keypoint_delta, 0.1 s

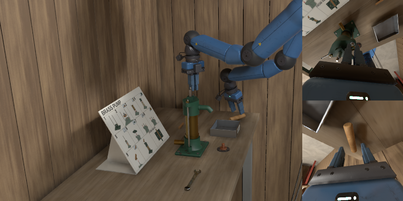R 435 650 1980, 29 94 19, -56 0 83, 52. L 169 431 1686, 0 100 0, 88 0 47, 12. Base. Camera 1497, -2 27 96, 100 6 0

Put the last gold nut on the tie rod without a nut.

R500500500 L500508499488500496509500507 B500500500
